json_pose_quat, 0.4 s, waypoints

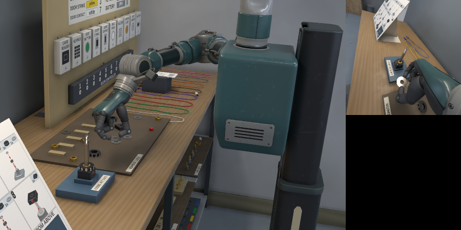R 396 -82 105, -18 19 -97, 64 77 3, 17, tips 16 20 106, 18 61 108, 7 44 67, -10 41 60, -21 40 54. Base. Camera 16 1088 605, 17 -93 -32, -98 -20 6
{"arm": {"position": [0.396, -0.082, 0.105], "rotation": [0.117, -0.333, -0.934, -0.058], "gripper": 0.017, "thumb": [0.016, 0.020, 0.106], "index": [0.018, 0.061, 0.108], "middle": [0.007, 0.044, 0.067], "ring": [-0.010, 0.041, 0.060], "little": [-0.021, 0.040, 0.054]}, "base": [0.000, 0.000, 0.000]}

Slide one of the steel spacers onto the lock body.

{"arm": {"position": [0.426, -0.012, 0.158], "rotation": [0.120, -0.333, -0.933, -0.057], "gripper": 0.015, "thumb": [0.016, 0.021, 0.106], "index": [0.018, 0.059, 0.106], "middle": [0.007, 0.044, 0.068]}}
